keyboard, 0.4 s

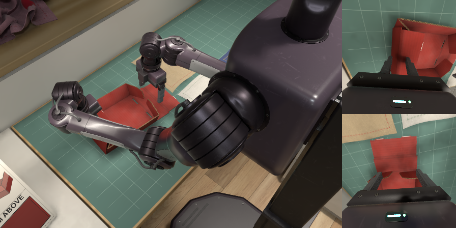R -49 895 798, -2 100 -2, 66 0 -75, 96. L -241 908 647, 15 98 16, 73 -22 65, 37. Base. Camera 979, 2 79 61, 100 -3 0

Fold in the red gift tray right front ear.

R> a19 r1 s6 i1 l1 z8 L> x1
